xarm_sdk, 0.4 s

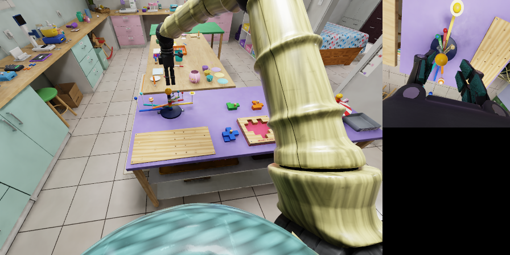R 917 -124 248, 1 1 -100, -99 10 -1, 58. Base. Camera 128 -22 678, 66 -19 -73, -28 -96 0
arm.set_servo_cartesian([917.2, -123.7, 247.9, -179.4, 0.4, -96.0])
arm.set_gripper_position(440)
base.move(0.0, 0.0, 0.0)

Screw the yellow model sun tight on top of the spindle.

arm.set_servo_cartesian([862.2, -192.7, 272.0, -179.6, 0.4, -95.8])
